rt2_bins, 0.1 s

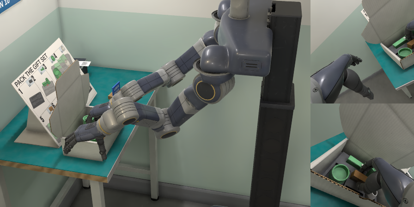R 533 79 43, 16 0 -99, 98 -7 16, 27, tips 14 25 124, 24 67 125, 6 68 125, -10 42 59, -22 40 53. L 472 332 143, 17 -1 -99, -98 3 -17, 96, tips 15 12 123, 21 -106 124, 4 -106 125, -13 -107 122, -28 -104 102. Base. Camera -47 1458 1057, 21 -83 -52, -97 -23 -3

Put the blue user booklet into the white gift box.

0 128 128 131 128 128 128 183 128 128 128 128 128 128 128 128 128 128 128 128 128 128 128 128 128 128 128 128 128 0 128 128 128 128 128 128 128 128 128 128 128 128 128 128 128 128 128 128
